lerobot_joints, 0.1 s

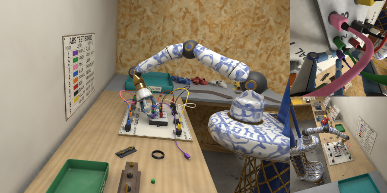R joints 34 65 23 65 -7 87 -155, 500 -122 62, -45 39 -80, -62 51 59, 23, tips 0 -15 144, 19 11 147, -18 11 146. Torso joints 597. Base. Camera 534 955 516, 1 -95 -31, -100 -4 8
{"j1.pos": 33.7, "j2.pos": 64.8, "j3.pos": 23.3, "j4.pos": 64.6, "j5.pos": -6.8, "j6.pos": 87.3, "j7.pos": -154.8, "grip.pos": 16, "thumb_x.pos": 0.0, "thumb_y.pos": -15.5, "thumb_z.pos": 144.2, "index_x.pos": 19.0, "index_y.pos": 10.9, "index_z.pos": 146.8, "middle_x.pos": -18.1, "middle_y.pos": 10.5, "middle_z.pos": 146.1, "t1.pos": 596.9, "forward.pos": 0.0, "left.pos": 0.0, "turn_left.pos": 0.0}

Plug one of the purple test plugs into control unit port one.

{"j1.pos": 34.0, "j2.pos": 60.3, "j3.pos": 23.3, "j4.pos": 67.4, "j5.pos": -7.6, "j6.pos": 84.7, "j7.pos": -154.1, "grip.pos": 23, "thumb_x.pos": 0.0, "thumb_y.pos": -30.4, "thumb_z.pos": 149.2, "index_x.pos": 18.7, "index_y.pos": 10.9, "index_z.pos": 146.9, "middle_x.pos": -18.2, "middle_y.pos": 10.7, "middle_z.pos": 146.2, "t1.pos": 596.7, "forward.pos": 0.0, "left.pos": 0.1, "turn_left.pos": 0.0}
